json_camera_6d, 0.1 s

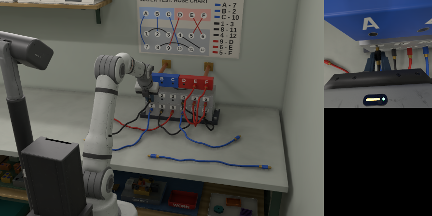R -60 -45 1843, 12 56 82, 97 9 -21, 14. Base. Camera 1739, -1 -90 -44
{"arm": {"position": [-0.060, -0.045, 1.843], "rotation": [0.187, -0.826, 0.531, 0.974, 0.087, -0.207], "gripper": 0.014}, "base": [0.000, 0.000, 0.000]}

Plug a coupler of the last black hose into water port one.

{"arm": {"position": [-0.059, -0.048, 1.847], "rotation": [0.186, -0.837, 0.515, 0.974, 0.089, -0.206], "gripper": 0.000}, "base": [0.000, 0.000, 0.000]}
